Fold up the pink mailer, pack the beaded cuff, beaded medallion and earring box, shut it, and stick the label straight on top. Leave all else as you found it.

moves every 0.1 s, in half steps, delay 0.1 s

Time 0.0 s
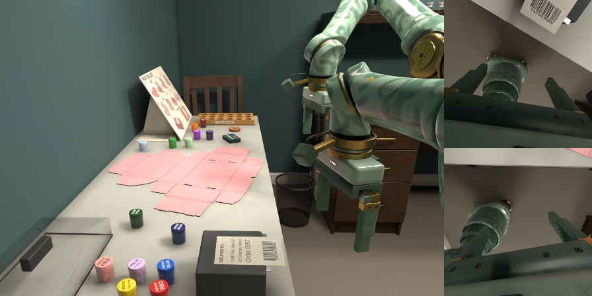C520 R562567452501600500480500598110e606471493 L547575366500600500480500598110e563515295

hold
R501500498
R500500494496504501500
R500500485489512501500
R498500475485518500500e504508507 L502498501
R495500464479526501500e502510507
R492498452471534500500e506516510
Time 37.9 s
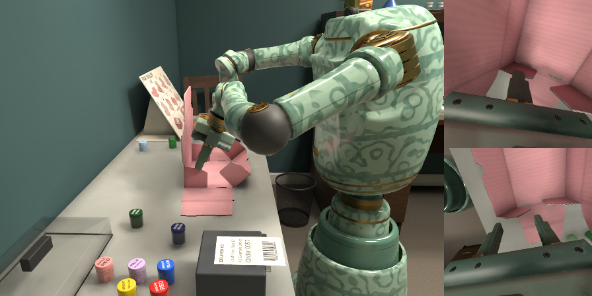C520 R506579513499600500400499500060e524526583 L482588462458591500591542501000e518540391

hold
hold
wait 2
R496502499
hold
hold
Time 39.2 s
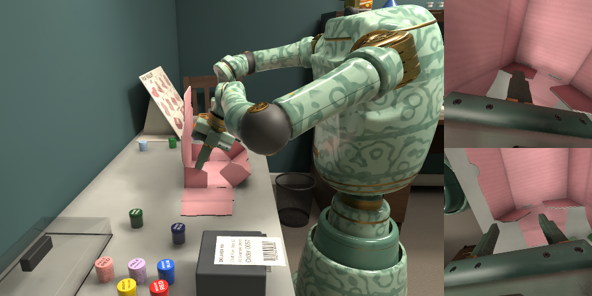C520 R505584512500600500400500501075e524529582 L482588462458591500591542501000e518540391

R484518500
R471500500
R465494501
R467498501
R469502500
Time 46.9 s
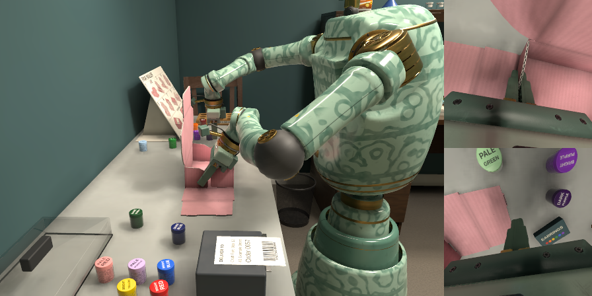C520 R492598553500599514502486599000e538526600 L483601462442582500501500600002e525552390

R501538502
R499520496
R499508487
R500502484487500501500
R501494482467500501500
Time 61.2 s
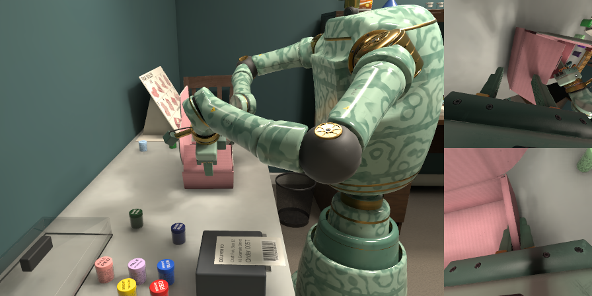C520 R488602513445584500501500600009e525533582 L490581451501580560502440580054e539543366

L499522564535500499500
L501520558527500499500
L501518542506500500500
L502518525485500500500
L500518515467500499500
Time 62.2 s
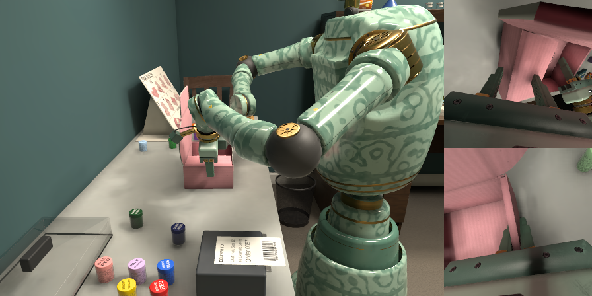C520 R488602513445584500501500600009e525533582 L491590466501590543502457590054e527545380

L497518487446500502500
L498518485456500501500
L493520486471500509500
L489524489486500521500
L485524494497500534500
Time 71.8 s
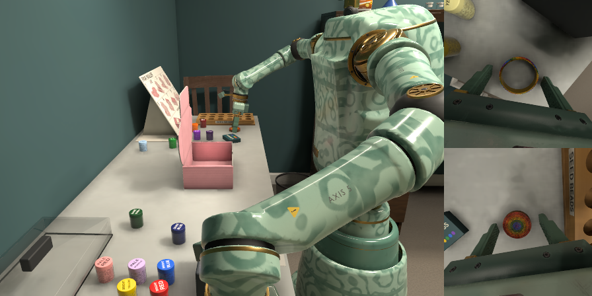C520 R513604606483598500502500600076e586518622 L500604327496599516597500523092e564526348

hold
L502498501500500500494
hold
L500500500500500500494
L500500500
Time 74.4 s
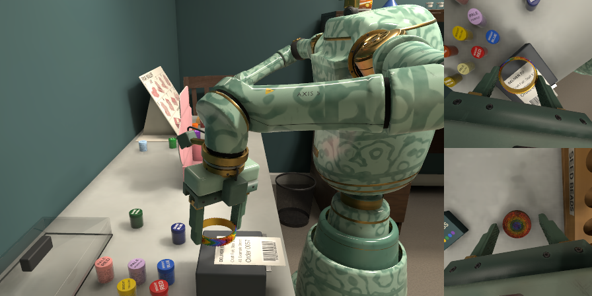C520 R513604606483598500502500600076e586518622 L495579371489599512582502558067e572516346

L487502627500470500500e442524516
L485500626499470502500
L487504625500470500500
L487502625499470502500
L487502625499470502500
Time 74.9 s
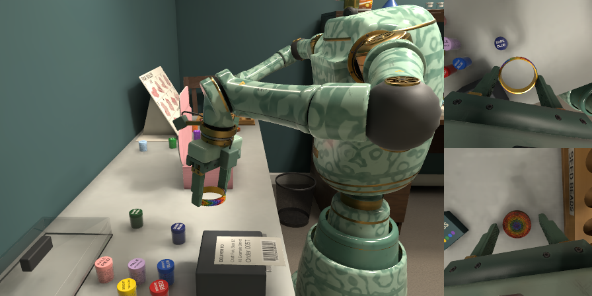C520 R513604606483598500502500600076e586518622 L491580405486599508563503578067e555524351

L487500625501468502500
L487502625501468502500
L487502625500470500500
L487502625500470500500
L485500624502468501500
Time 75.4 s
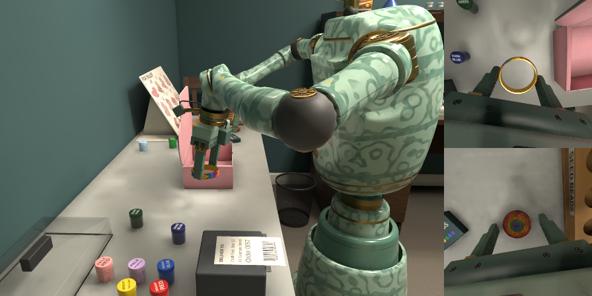C520 R513604606483598500502500600076e586518622 L488580438484599503539504592067e530530369

L485500624504468501500
L484500622504468501500
L482502620506466502500
L486516600508472502500
L490540568506482502500
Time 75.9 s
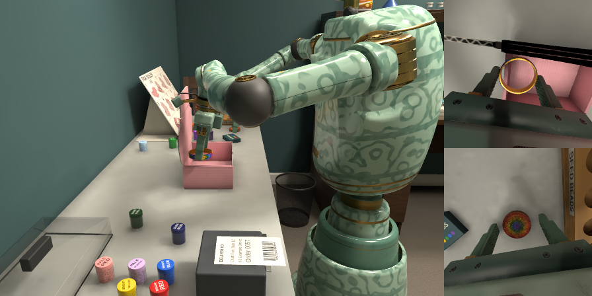C520 R513605606483598500502500600076e586518622 L483581471483599500510502600067e512529398

L495562534504490501500
L497574512
L500572500
L501560496
L501542496
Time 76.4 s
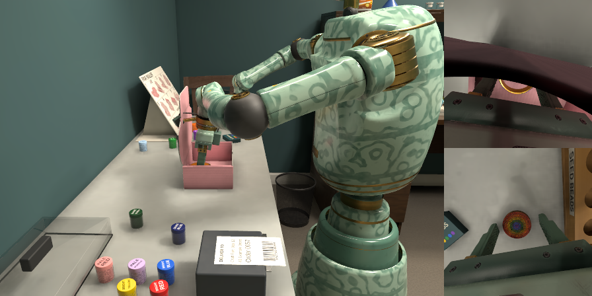C520 R513605606483598500502500600076e586518622 L482598478483599500503500600067e512538408

L501526496
L501512498
hold
hold
hold
R500498500502500501494 L502500499500498500510
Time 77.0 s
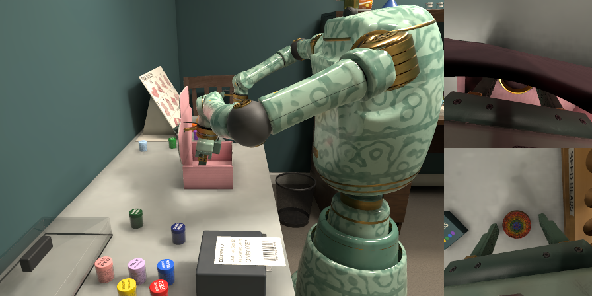C520 R513605606483598500502500600076e586518622 L482603478483599501503500600067e513542408

L502500499500498500508
R501500498500500500494 L500500500500500500500
hold
R502500501500500500494
hold
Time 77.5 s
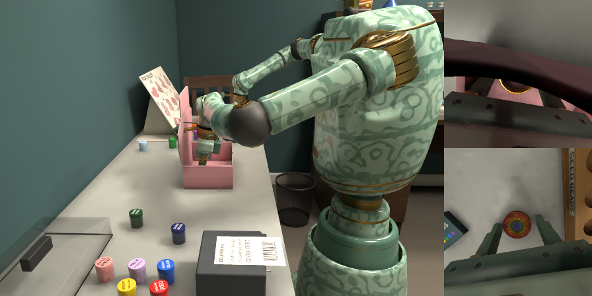C520 R513605606483598501502500600058e586518622 L482603478483599501503500600075e513542408

R500498500500500500494
hold
R501498498500500500494
hold
hold
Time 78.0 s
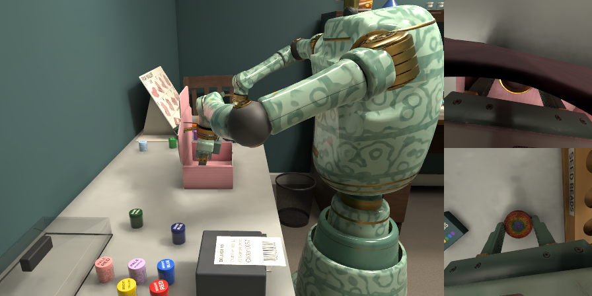C520 R513604606483598501502500600051e586518622 L482603478483599501503500600075e513542408

hold
R500500500500500500494 L501492498
L502482499
R502492501 L502464501
R502482501 L504442501
R501460498 L505418495500502500500
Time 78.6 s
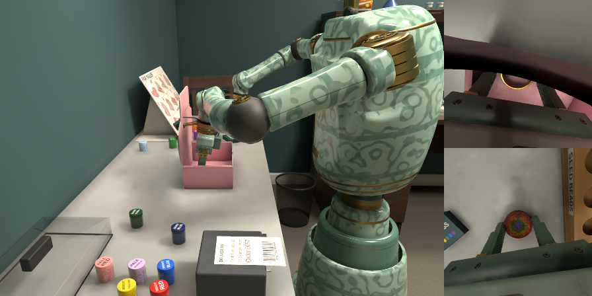C520 R513604606483598501502500600051e586518622 L482598478483598501503500600075e512540408

R501434496 L511404489502508499500
R498426475 L518404472511520499500e504458445
R492436444 L523416446519538499500e527484408
R486456411 L524430426525554500500
R482474388 L527436416527560501500
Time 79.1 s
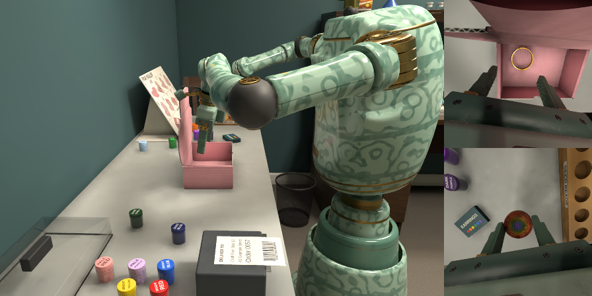C520 R512588599482598501503499600051e589516622 L486574470484598514523490597075e513530396

R481486377e423502492 L528438412529564500500
R480490374e407498483 L528438412529564500500
R480488374e402496478 L520440427531560506500
R482490375e397498468 L503444451535554516500
R482490375e392498456 L484450475539548525500
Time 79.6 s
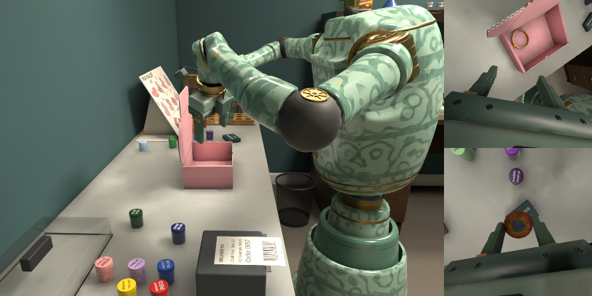C520 R507584566482598501503499600051e568516619 L492558449496589546571470564075e532530368

R480490374e387492443 L471454494543542532500
R480490373 L465454505546538537500
R482490373 L464454509547536540500
R482490375 L464452509547536540500
R480492374 L465452507547534540500
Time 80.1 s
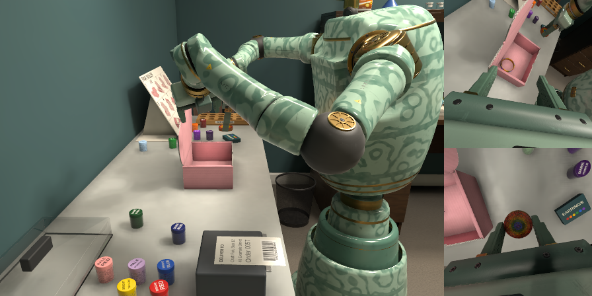C520 R502582532483598501503499600051e538514602 L484545448496562578596481521075e539538364

R480494374 L472460505541530534500
R480496374 L481470503531522525500
R481498377 L489482503519512513500
R481502379
R484516398
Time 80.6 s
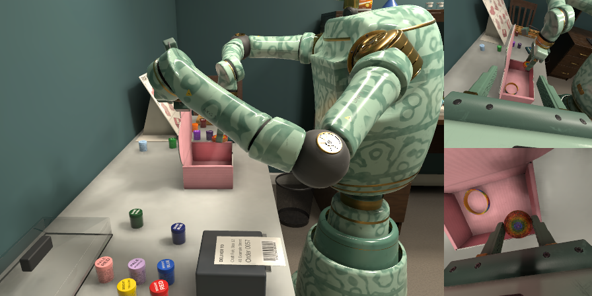C520 R497581499483599501503499600051e518512572 L479537449502537593600501498075e537546369

R489540433
R493562465
R497576489
R498572501
R499558504
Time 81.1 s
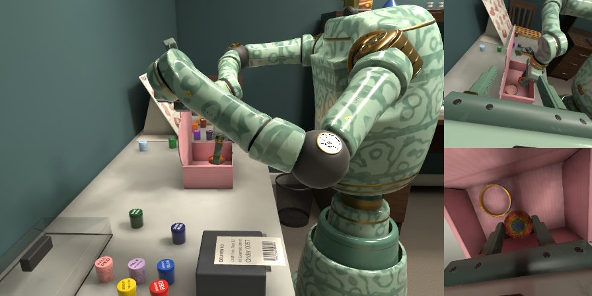C520 R495595486483598501503500600051e514521555 L479537449502537593600500498075e537546370

R501542504500500500500
R501526502
R499512502
R500504500
hold
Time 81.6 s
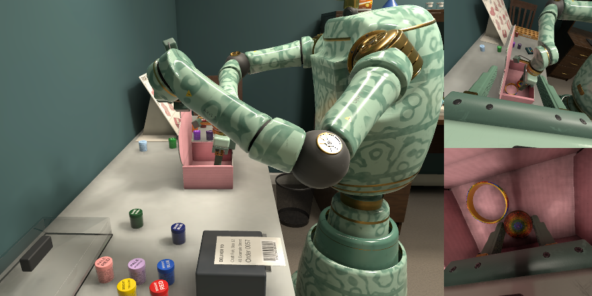C520 R495603486483598501503500600051e514528555 L479537449502537593600500498075e537546370

R502500501
hold
hold
R502500501500500500510
R502500501500500500508
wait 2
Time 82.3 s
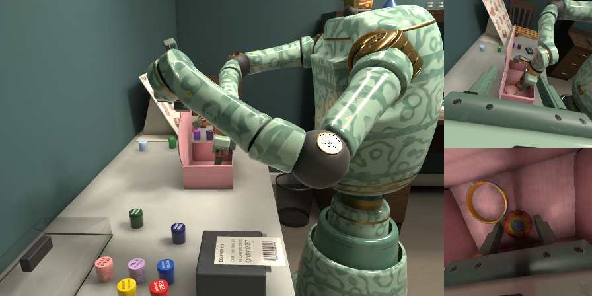C520 R495604486483598500503500600059e514528555 L479537449502537593600500498075e537546370

R500496500
R500488500
R500474500
R502452501
R504430501
R511414507500504500500
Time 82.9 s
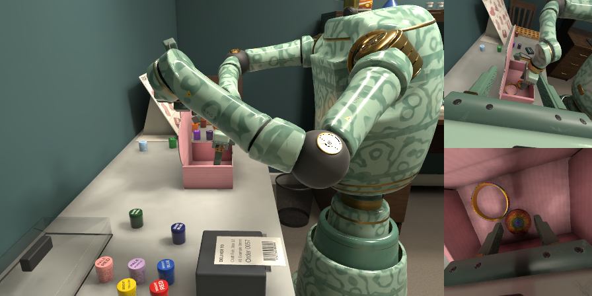C520 R495598486482598500503500600059e514524556 L479537449502537593600500498075e537546370

R515414523500508500500
R516438556501520498500e511454553 L502498501
R517468590501534498500
R518490612500542500500
R519500621502544501500
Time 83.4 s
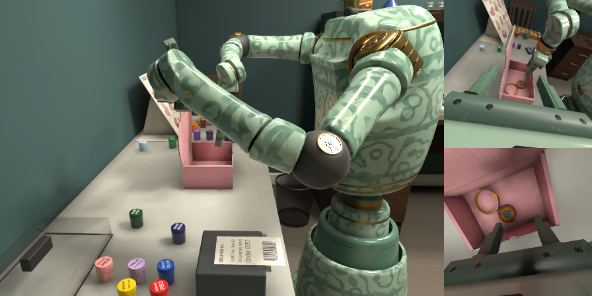C520 R498581497483598503517500599059e516511567 L479537449502537593600500498075e537546370

R520502626502546499500
R520502626501548498500
R518502625501546498500
R520504626502546499500
R521504624502546499500
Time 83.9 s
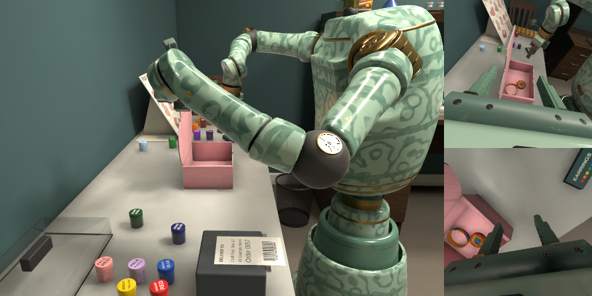C520 R503581530485598509555501584059e530507592 L479537449502537593600500498075e537546370

R521504624501548498500
R521502624501546498500
R520502619502544501500
R516502593502534501500
R512502563502524499500
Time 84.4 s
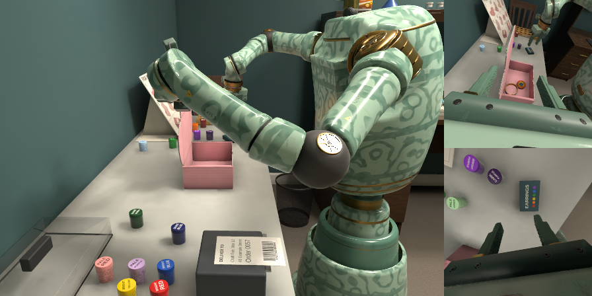C520 R507582562490599514584501554059e553509612 L479537449502537593600500498075e537546370

R508502531502512499500
R503500511
hold
hold
R499510502500504500515
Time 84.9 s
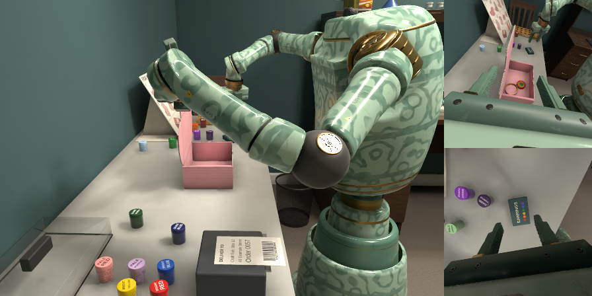C520 R509582570492598516589500545059e559510615 L479537449502537593600500498075e537546370

R501522504500506500500
R500536508500506500500
R499544510500508500500
R500554506
R501562504500504500500
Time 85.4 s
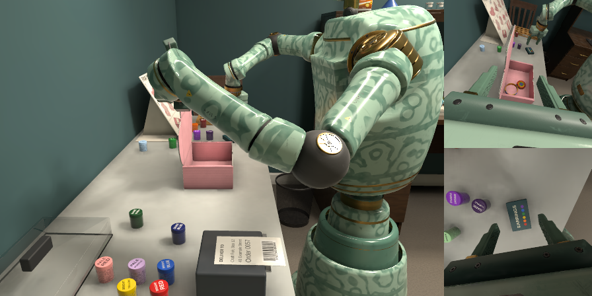C520 R509589571493599516591500541074e558512615 L479537449502537593600500498075e537546370

R501558502
R502550501
R500534500
R500520500
hold
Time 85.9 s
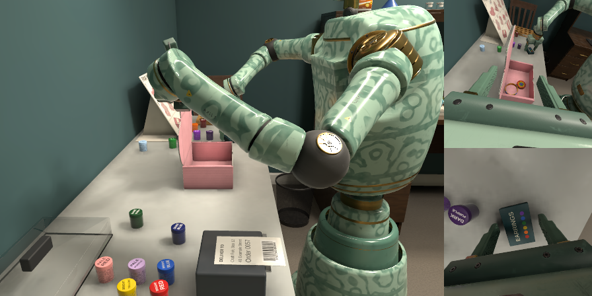C520 R509603572494599516592499539074e555518613 L479537449502537593600500498075e537546370

R502502499
hold
hold
R500498500501500502494
hold
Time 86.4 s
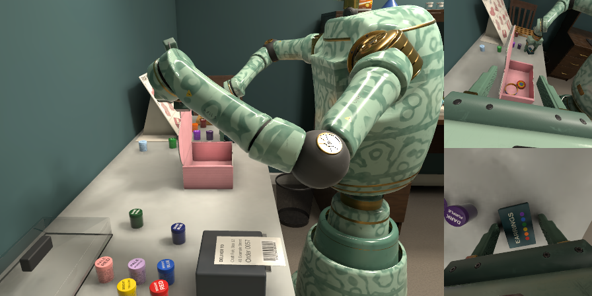C520 R509605572494599516592500539074e555518613 L479537449502537593600500498075e537546370

R500498500500500500494
hold
R500500500500500500494
hold
R502500501500500500494
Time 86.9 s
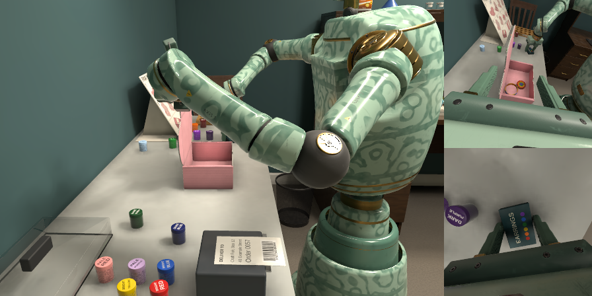C520 R509604572493598516592500539056e555518613 L479537449502537593600500498075e537546370

hold
R502498501500500500494
hold
R500498500500500500494
hold
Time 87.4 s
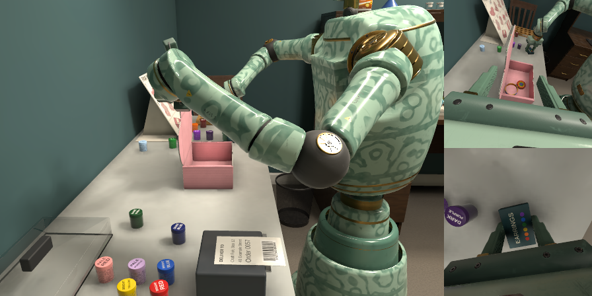C520 R509604572493598516592500539049e555518613 L479537449502537593600500498075e537546370

hold
R501488498
R501474498
R501450498
R500430492500496500500
R490426468499482502500
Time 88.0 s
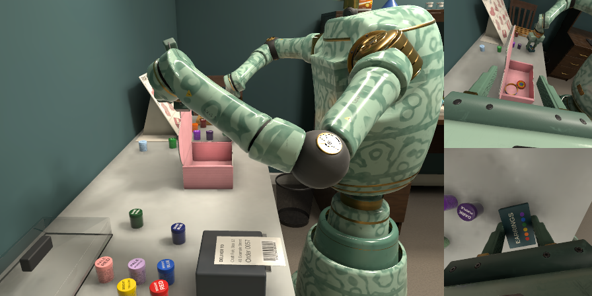C520 R508597571493598516592500539049e556516614 L479537449502537593600500498075e537546370

R478438442499468502500
R465458414498454499500
R458474394498442499500
R456484385498436501500e420490441
R455484382495436503500e426492437 Le498504506
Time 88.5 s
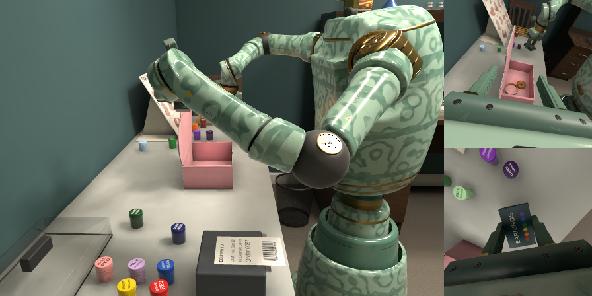C520 R501585551487598512570501571049e545511607 L479537449502537593600500498075e537546370

R455482382495436503500
R457486383497438503500
R461488382498446501500
R468492382500454500500
R470498386502462501500
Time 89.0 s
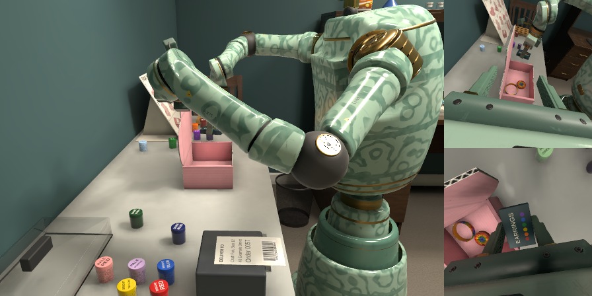C520 R490581520483599501523503597049e526510588 L479537449502537593600500498075e537547370

R474510396504470501500
R482534427501480502500
R490556460499490502500
R495572486499496502500
R498574499
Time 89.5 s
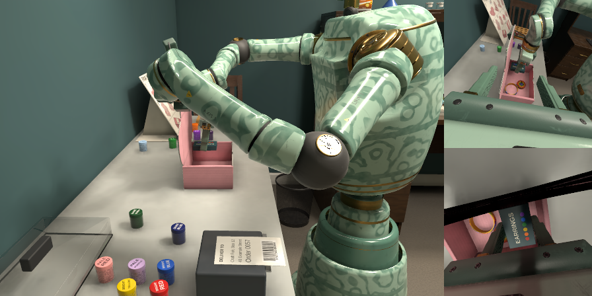C520 R485590500483599500503500600049e516516568 L479537449502537593600500498075e537547370

R501562502
R501548504
R501530502
R499518502
hold
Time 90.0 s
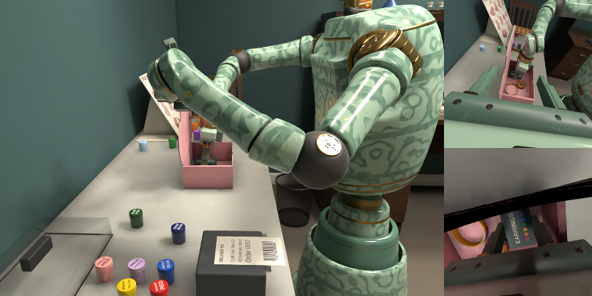C520 R485603500482598500502500600049e517526566 L479537449502537593600500498075e537547370

hold
hold
hold
R502500501500500500510
R502500501500500500508
hold
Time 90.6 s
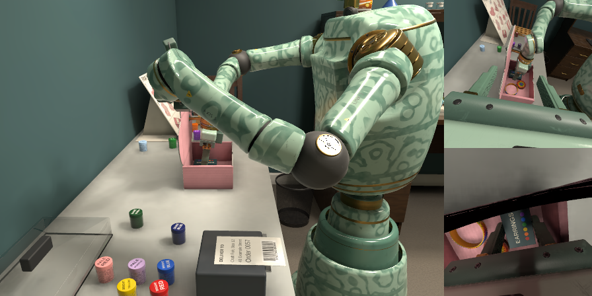C520 R485603500482598500502500600058e517526566 L479537449502537593600500498075e537547370

R500498500
R500496500
R500488500
R502474501
R504452499
R506430500
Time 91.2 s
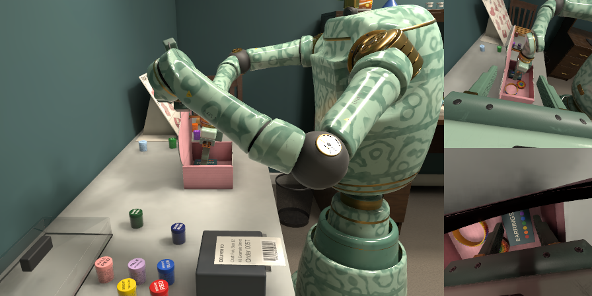C520 R485601500482598500502500600057e517525566 L479537449502537593600500498075e537547370

R509410505498494499500
R515404514494488500500
R521416537485470500500
R524434558477452500500
R526446571473442501500
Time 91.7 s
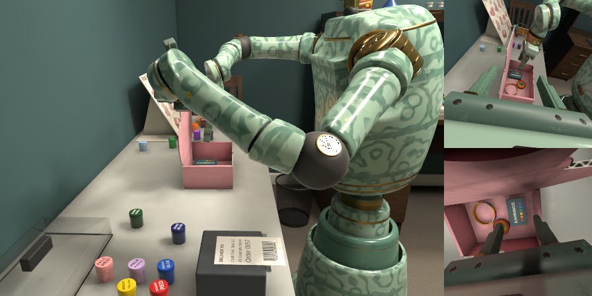C520 R488579504482598493491505599057e520513576 L479537449502537593600500498075e537547370

R529450576470438502500
R529450578470436502500
R523450575472436505500
R503452557479436509500
R480456536490436516500
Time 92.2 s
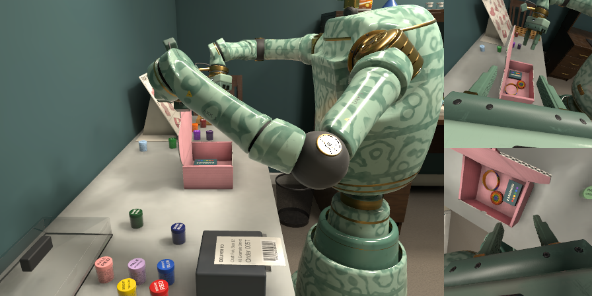C520 R494565523492592461440527575057e541517604 L479537449502537593600500498075e537547370

R454460517498434522500
R437462502503436528500
R431462496504438530500
R433464496507442529500
R447472496504454524500
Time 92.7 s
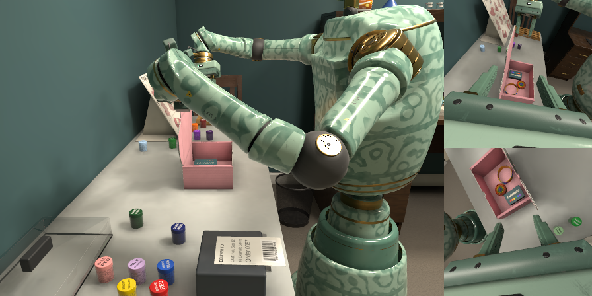C520 R482555528499590457404512527057e536517600 L479537449502537593600500498075e537547370

R466480497504470518500
R484490500502486509500
hold
hold
hold
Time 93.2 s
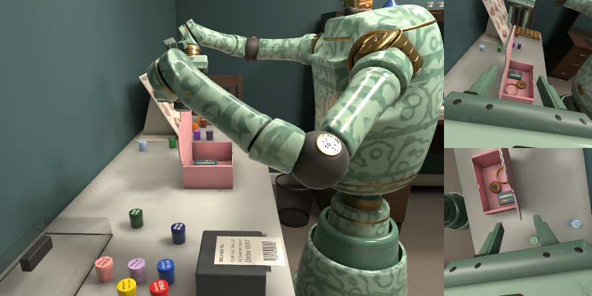C520 R474550527499591459400500502057e531516594 L479537449502537593600500498075e537547370

R500500500 L500498500
R496500501 L496498501499502502500 B498499500
R492500500 L489500501 B495499501
R489498501 L487498501500500500500 B493499501
R485496500 L484498500 B491499501
R479498501 L477500500500500500500 B489498501
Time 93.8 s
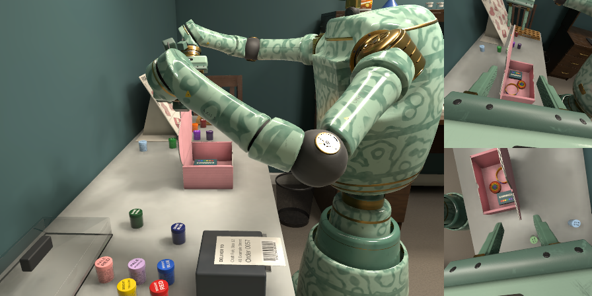C520 R474550527499591459400500502057e531516593 L478537449502538593600501497075e537547372

R477500502 L475498502 B487498502
R475498502 L472496503 B486498502
R473498501499502502500 L471500500 B485498502
R473498501 L471500500500502500500 B485498502
R472500503 L471498500 B485498502
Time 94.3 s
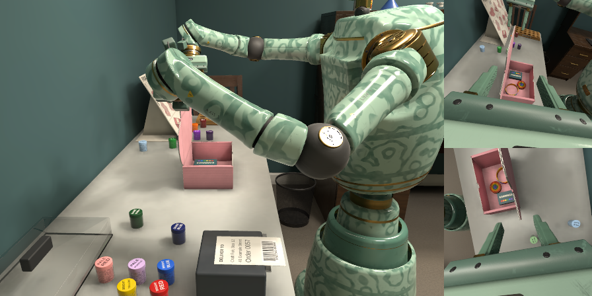C520 R473550527499591458400500502057e534515588 L478537449502537593600501497075e540545376

R473500501502502501500 L470498502 B485497502
R475500502 L471498500 B485497502
R477498502 L475498502 B487498502
R479498501 L479498501 B489499502
R482498499 L481502501 B490499502
